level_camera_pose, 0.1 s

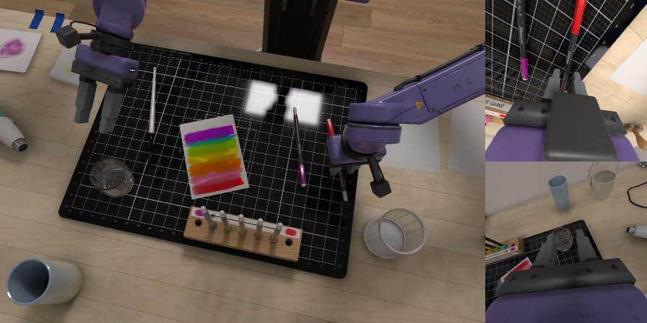R -276 566 286, -32 53 -79, -93 0 38, 39. L 194 708 244, 0 100 0, 99 0 11, 25. Base. Camera 1499, -2 94 34, 100 2 0
R431642321468553421407500538039 L549677311500600500599500511025 B500500500

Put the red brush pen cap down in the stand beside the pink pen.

R431641321 L549680311500600500599500511025
